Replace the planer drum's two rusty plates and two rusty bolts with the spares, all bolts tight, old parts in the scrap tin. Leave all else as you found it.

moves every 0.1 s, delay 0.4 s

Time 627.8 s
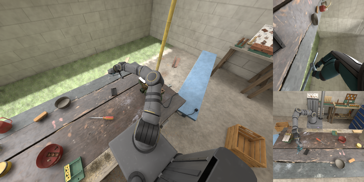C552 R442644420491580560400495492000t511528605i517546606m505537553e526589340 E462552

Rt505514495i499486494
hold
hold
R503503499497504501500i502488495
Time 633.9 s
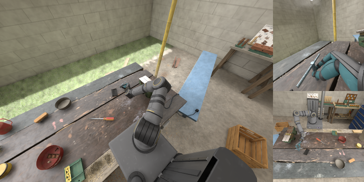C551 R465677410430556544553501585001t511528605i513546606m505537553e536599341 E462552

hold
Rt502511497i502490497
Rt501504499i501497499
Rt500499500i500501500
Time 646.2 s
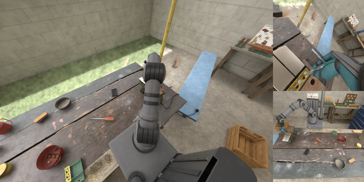C551 R539642403481595475581530550002t513530604i520545606m505546605e518563326 E462552

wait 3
R499500500499504499500
R498500501498509497500
R497501501497515495500
R497501502496518493500
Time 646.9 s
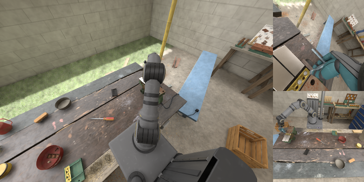C551 R539642403482595475581529550002t513530604i520545606m505546605e518563326 E462552

R497501501496521492500
R497501501495522491500
R497502501495523491500
R497502501495523491500
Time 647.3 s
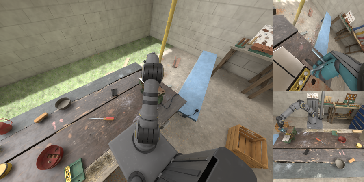C551 R539642403482595475587528542002t513530604i520545606m505546605e517564328 E462552

R497502501495523491500
R497502501495522491500
R497502501495521491500
R497502500495520492500
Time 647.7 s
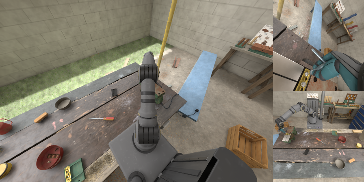C551 R538643404484595474596521519002t513530604i520545606m505546605e513569332 E462552

R497505500496516494500
R498508499498511496500
R499508499
R500507499
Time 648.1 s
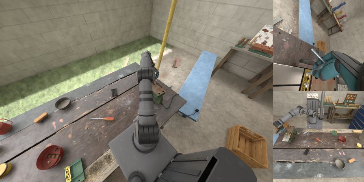C551 R538644404487595473599512496002t513530604i520545606m505546605e511578338 E462552

R499504499
R498502499
R496501498
R496500497500500499500
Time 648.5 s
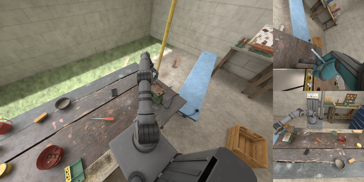C551 R537646404488595472598508484002t513530604i520545606m505546605e511585341 E462552

R494500496504499493500
R493499496508498487500
R491500495512497482500
R491500495513497480500
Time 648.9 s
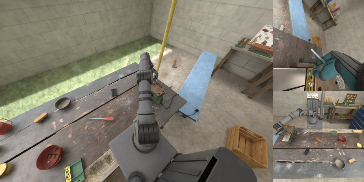C551 R536647403488595472598507483002t513530604i520545606m505546605e510585341 E462552

R492501495513497480500
R493501496512497482500
R496502497507498489500
R499502499503499496500
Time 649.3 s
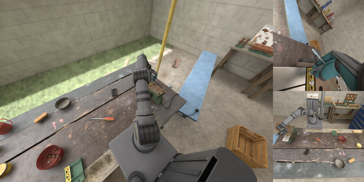C551 R535646403501598479599496485003t513530604i520545606m505546605e506580339 E462552

R502502499503500501500e505494497
R504502497505501504500e507489494
R504501496508501506500
R504502495509500507500
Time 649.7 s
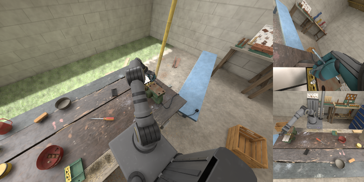C551 R534646402518598491597481487003t513530604i520545606m505546605e499575335 E462552

R504502495509500507500
R504502495508500506500
R502502497504500503500
R500502500500500500500
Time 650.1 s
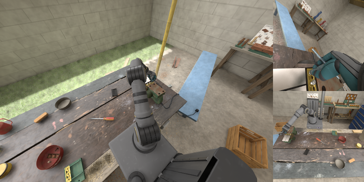C551 R535646401514599496598485485002t513530604i520545606m505546605e500573333 E462552

R499502502497500498500
R499502502
hold
hold
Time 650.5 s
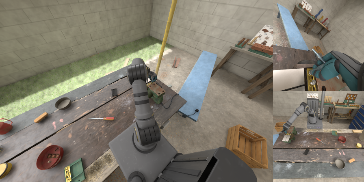C551 R536646400509600503598492485002t513530604i520545606m505546605e501568330 E462552

hold
R501497502497500502500
R503492503494501505500
R505489505490501508500
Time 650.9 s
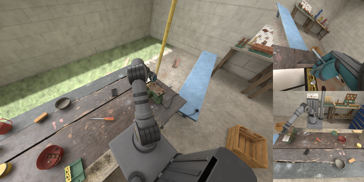C551 R535646401511599501598490485002t513530604i520545606m505546605e501569331 E462552

R507487506486501511500
R508488507483501513500
R508490507482501514500
R507492506484501513500
R506494504487501511500
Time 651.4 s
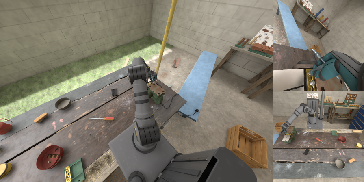C551 R536645401507600496599492485002t513530604i520545606m505546605e502570332 E462552

hold
hold
Rt500509497
hold
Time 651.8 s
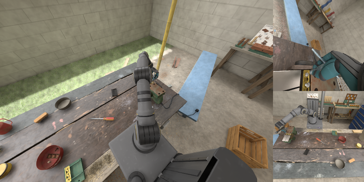C551 R538642402494597478599502484002t513530604i520545606m505546605e508578338 E462552

hold
hold
hold
hold
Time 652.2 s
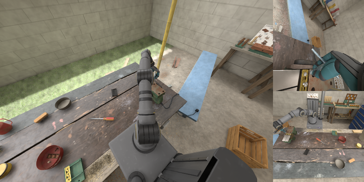C551 R538641403488595472598507483002t513530604i520545606m505546605e511582340 E462552

hold
R500501500501505501500
R500504499503510501500
R500507498504516502500
R501508498505518502500
R500510498504516502500
R500511499503512501500
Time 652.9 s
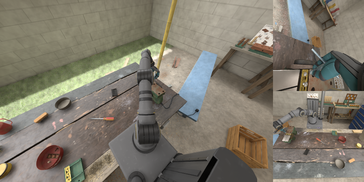C551 R538641403488595472598507483002t513530604i520545606m505546605e511583340 E462552

R500511499
R500509499
R499505499
R498502498
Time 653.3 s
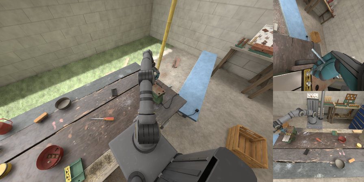C551 R538643403482596479594510467002t513530604i520545606m505546605e513585341 E462552

R496501498
R495500497501500499500
R494499496505500494500
R493499496509501487500
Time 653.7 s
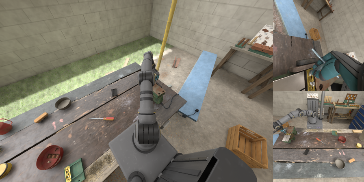C551 R538646402480596481592511462002t513530604i520545606m505546605e513586342 E462552

R492499495512501482500
R492500495513501479500
R492500496513500480500
R494500496512500482500
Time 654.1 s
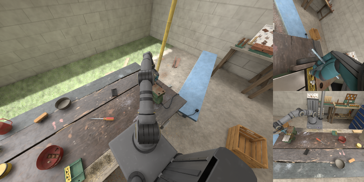C551 R537647402482597482592510462002t513530604i520545606m505546605e512584341 E462552

R496500498508500489500
R499500500503500495500
hold
R501500501499500501500
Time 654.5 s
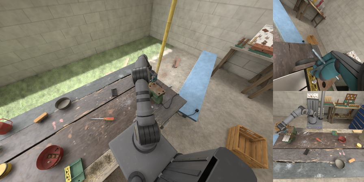C551 R536647401501600495592497461002t512530604i520545606m505546605e504576336 E462552

hold
hold
hold
Rt501507498i499495498m500496498
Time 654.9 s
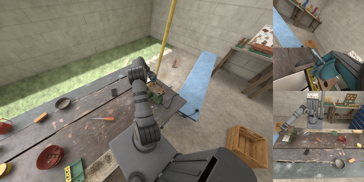C551 R535647400510600501592492461002t512530604i520545606m505546605e501574335 E462552

Rt500502499i500498499m500499499
Rt500499500i500501500m500501500
Rt500499500i500502500m500502500
Rt500499500i500502500m500502500
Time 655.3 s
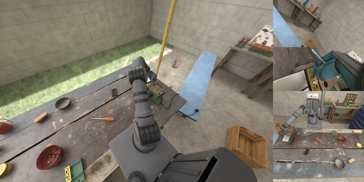C551 R535647401509600500592492461002t512530604i520545606m505546605e501575335 E462552

Rt500498500i500502500m500503500
Rt500494500i500507500m500507500
Rt500490500i499513500m500511500
Rt500493500i499511500m500509500
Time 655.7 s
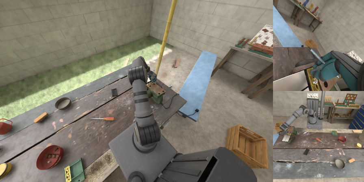C551 R535647401509600500592492461006t512528604i521547606m505547605e501575335 E462552

hold
Ri500502500
hold
R500498500t500498500i500501499m500502500
